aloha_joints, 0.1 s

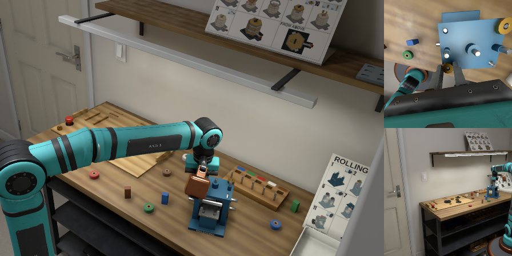R joints 21 -6 103 0 82 123, 561 -190 164, 0 0 -100, 59 -81 0, 24. Base. Camera -253 -735 1014, 68 51 -53, 64 -77 9
[0.363, -0.106, 1.806, 0.000, 1.435, 2.145, 0.22, 0.000, 0.000, 0.000]

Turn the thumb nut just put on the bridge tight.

[0.363, -0.106, 1.807, 0.000, 1.436, 2.187, 0.15, 0.000, 0.000, 0.000]
